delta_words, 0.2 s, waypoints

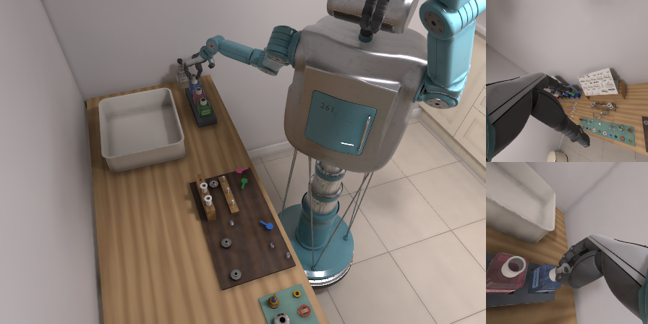R -239 1001 1440, -8 99 11, -98 -10 18, 15, tips 16 30 125, 24 60 126, 6 61 127. L 214 266 556, -9 98 -16, 46 19 87, 96, tips 15 12 123, 21 -106 124, 4 -106 125. Base. Camera 1133, 0 75 66, 100 0 0

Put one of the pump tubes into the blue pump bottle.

R right 1 down 1 away 1 open 8t500494500i500507500m500506500
